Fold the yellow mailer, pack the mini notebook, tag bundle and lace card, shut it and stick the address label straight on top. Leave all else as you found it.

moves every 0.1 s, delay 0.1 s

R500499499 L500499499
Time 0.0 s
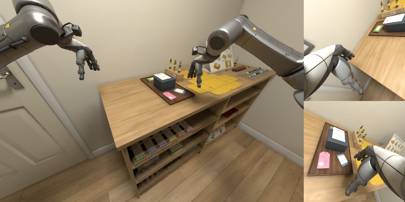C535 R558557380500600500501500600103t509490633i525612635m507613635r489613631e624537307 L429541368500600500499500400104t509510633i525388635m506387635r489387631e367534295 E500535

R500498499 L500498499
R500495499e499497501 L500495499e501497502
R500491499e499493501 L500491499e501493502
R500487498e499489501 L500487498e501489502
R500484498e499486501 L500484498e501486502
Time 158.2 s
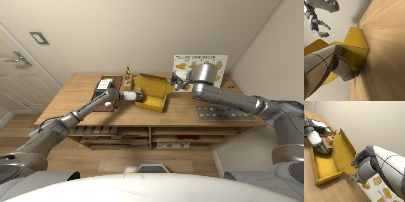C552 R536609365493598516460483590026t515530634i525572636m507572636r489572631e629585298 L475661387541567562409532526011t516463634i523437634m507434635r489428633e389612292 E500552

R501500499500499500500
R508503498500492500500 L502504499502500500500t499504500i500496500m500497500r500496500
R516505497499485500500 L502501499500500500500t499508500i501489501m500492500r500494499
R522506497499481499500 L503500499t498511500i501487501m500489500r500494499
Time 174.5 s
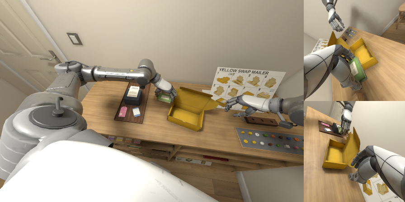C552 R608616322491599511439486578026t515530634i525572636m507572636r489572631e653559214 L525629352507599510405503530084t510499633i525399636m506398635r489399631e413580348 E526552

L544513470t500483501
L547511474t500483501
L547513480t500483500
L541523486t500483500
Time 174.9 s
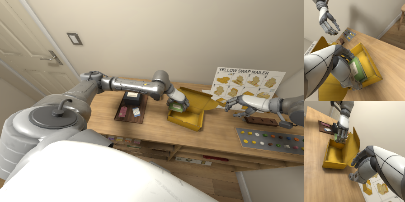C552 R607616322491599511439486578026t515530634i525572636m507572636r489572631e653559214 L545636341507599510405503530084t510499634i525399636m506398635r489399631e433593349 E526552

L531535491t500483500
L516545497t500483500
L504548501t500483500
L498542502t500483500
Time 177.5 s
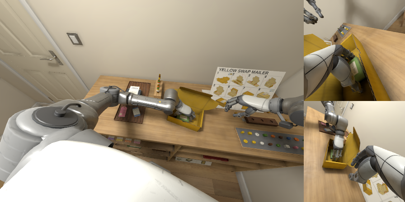C552 R607616322491599511439486578026t515530634i525572636m507572636r489572631e653559214 L556662339507599511405503530103t509508633i525389635m507389635r489389631e442607342 E526552

L496453498t501492501i500508500m500507500r500507500
L488444501t502490501i500510500m500510500r500510500
L477450505t502490500i500510500m500511500r500510500
L464461513t502490500i500510500m500511500r500511500
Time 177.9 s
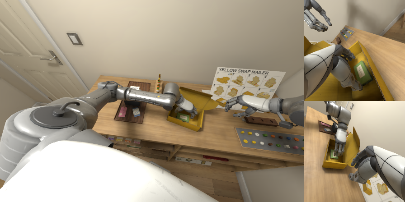C552 R607616322491599511439486578026t515530634i525572636m507572636r489572631e652559214 L553644339507599511405503530084t510499634i525399635m506398635r489398631e437597348 E526552

L454473518t501491500i500510500m500510500r500505500
L447482519t501496500i500504500m500505500r500505500
L445486517t500501500i500499500m500501500r500504500
L444490512499499500500t500496500i500502500m500501500r500504500
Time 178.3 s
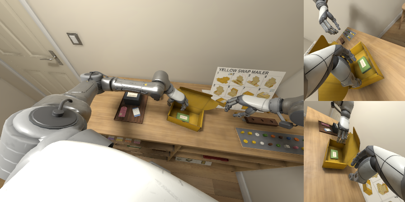C552 R607616322491599511439486578026t515530634i525572636m507572636r489572631e653559214 L537635345507599511405504530065t512489634i525409636m506408635r489406631e422588349 E526552

L442494507499498500500t500499500i500502500r500501500
L442497502500497500500i500501500r500501500
L441498499500497501500t500493500i500504500m500504500
L441499498500497501500t500498500i500501500m500501500
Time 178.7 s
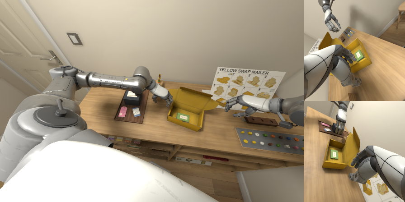C552 R608616322491599511439486578026t515530634i525572636m507572636r489572631e653559214 L510632349508599511404504527063t512488634i525410636m506409635r489409631e394573339 E526552

L442499498500496500500t500501500
L442500498499496500500i500498500
L442500498499497501500i500499500
L443500497500497501500
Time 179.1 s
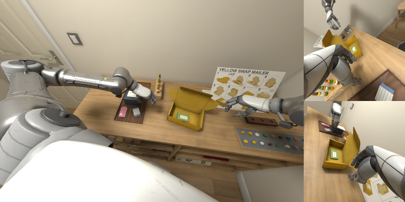C552 R608616322491599511439486578026t515530634i525572636m507572636r489572631e653559215 L489631349507599511403505523060t512487634i525411636m506410635r489410631e379559329 E526552

L443500497500496501500
L442499497499496500500
L444501498499497500500
L450512501500496501500
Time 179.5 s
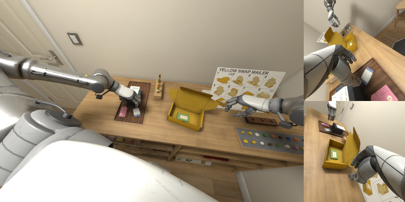C552 R608616322491599511439486578026t515530634i525572636m507572636r489572631e653559215 L461631348507599512402505517061t512488634i525411636m506410635r489410631e370531313 E526552

L460524504500495501500
L477534507499495501500
L492537508499496500500
L499525505
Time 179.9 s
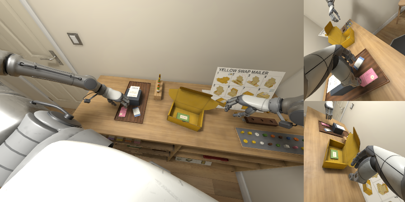C552 R608616322491599511439486578026t515530634i525572636m507572636r489572631e653559215 L448643350506599512401505510061t512488634i525411636m506410635r489410631e369535313 E526552

hold
hold
hold
hold
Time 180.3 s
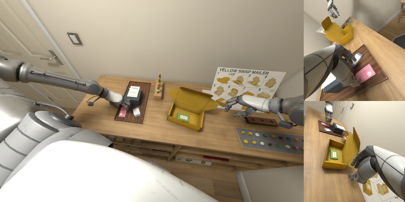C552 R608616322491599511439486578026t515530634i525572636m507572636r489572631e653559215 L448647351506599511401505509061t512488634i525411636m506410635r489410631e369537313 E526552

hold
hold
hold
L501499499
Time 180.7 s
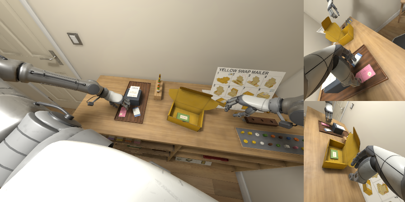C552 R608616322491599511439486578026t515530634i525572636m507572636r489572631e653559215 L448647351506599511401505509061t512488634i525411636m506410635r489410631e369537313 E526552

hold
hold
hold
L499516499
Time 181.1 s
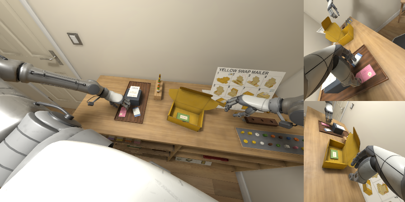C552 R608616322491599511439486578026t515530634i525572636m507572636r489572631e653559215 L448647351506599511401505509061t512488634i525411636m506410635r489410631e369537314 E526552

L499531499
L499532499e502526508
L499522500501499501500e503519506
L501511499
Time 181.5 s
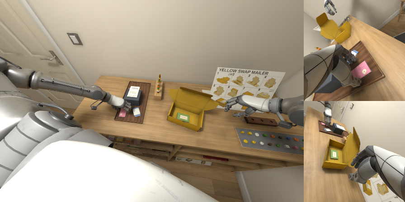C552 R608616322491599511439486578026t515530634i525572636m507572636r489572631e653559215 L448659351506599512400504509061t512488634i525411636m506410635r489410631e370547316 E526552

L504503498
L505498499
L505499498
hold
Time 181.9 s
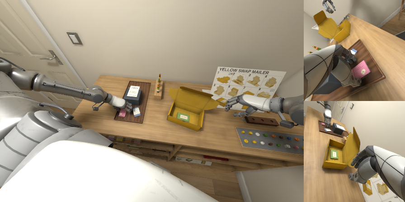C552 R608615322491599511439486578026t515530634i525572636m507572636r489572631e653558215 L450659351505599512400504508061t512488634i525411636m506410635r489410631e369548316 E526552

hold
L498501499
L496502499
L496505499
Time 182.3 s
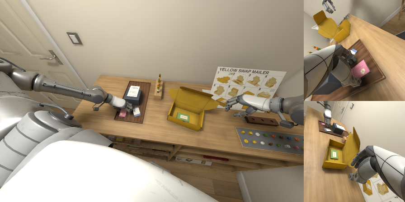C552 R608615322491599511439486578026t515530634i525572636m507572636r489572631e653558215 L449660351505599512400504508061t512488634i525411636m506410635r489410631e369549316 E526552

L498506499
L500504499
hold
hold
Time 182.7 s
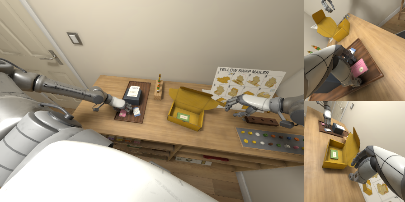C552 R608615322491599511439486578026t515530634i525572636m507572636r489572631e653558215 L448661352505599512400504508062t512488634i525411636m506410635r489410631e369550317 E526552

Lt500498500i500502500m500502500r500502500
Lt501495500i500505500m500505500r500505500
Lm500505500r500505500
Li500505500m500505500r500505500
Lt501495500i500505500m500505500r500505500
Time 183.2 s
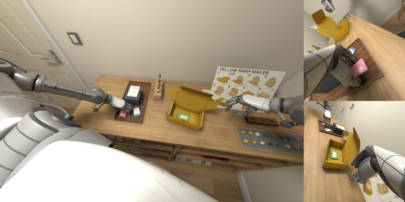C552 R608615322491599511439486578026t515530634i525572636m507572636r489572631e653558215 L448661352504599512400503508056t512487634i525415636m506415635r489415631e370550316 E526552

Li500505500m500505500r500505500
Lt501495500i500506500m500505500r500505500
Lt501495500i500506500m500505500r500505500
Lt501494500i500506500m500505500r500505500
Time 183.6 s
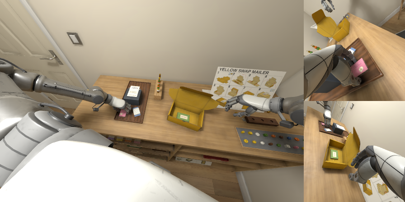C552 R608615322491599511439486578026t515530634i525572636m507572636r489572631e653558215 L448661352504599512400503508049t513486634i525421636m506420635r489420631e370550316 E526552

Li500506500m500505500r500505500
Lt500497500i500502500m500501500r500505500
Lt501491499i499504499m500501499r500504500
Lt501485498i499506498m500502498
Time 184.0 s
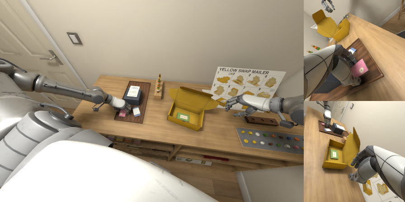C552 R608615322491599511439486578026t515530634i525572636m507572636r489572631e653558215 L449661352505599512400504508046t513486634i525424636m506424636r489427631e369550316 E526552

Lt501482498i499508498m500504499
Lt501483498m500504499
Lt501483498i500509498m500505499r500504500
Lt501483498
Lt501483498
Lt501483498
Lt501483498i499508498
Lt501483498
Lt501483498
Lt501483498
Lt501483498
Lt501483498
L500498499t501483498
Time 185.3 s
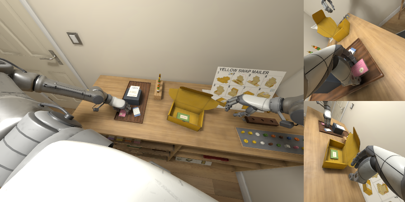C552 R608615322491599511439486578026t515530634i525572636m507572636r489572631e653558215 L448661352505599513400504509044t513485634i525425635m506425635r489428632e369550316 E526552

L500479499t501483498
L501457499t501483498
L501445498t501483498r500504499
L504445497t501483498
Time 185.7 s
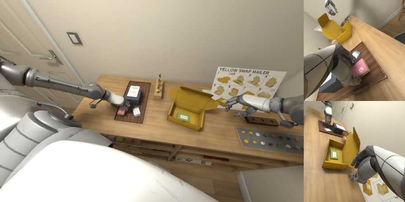C552 R608615322491599511439486578026t515530634i525572636m507572636r489572631e653558214 L449647351505599512400504508043t513484634i525425635m507424635r489429632e369537313 E526552

L516453498500502499500t501483498
L530466498499503500500t501483498
L543481499499504500500t501483498
L551493499500504500500t501483498
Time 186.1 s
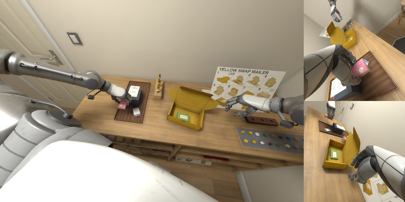C552 R608615322491599511439486578026t515530634i525572636m507572636r489572631e653558215 L457632351505599512401504511043t513484634i525425635m507424635r489429632e370530313 E526552

L554499499500504499500t501483498
L555499498500504499500t501483498
L555498498501504499500t501483498
L555498497501504499500t501483498e531546532
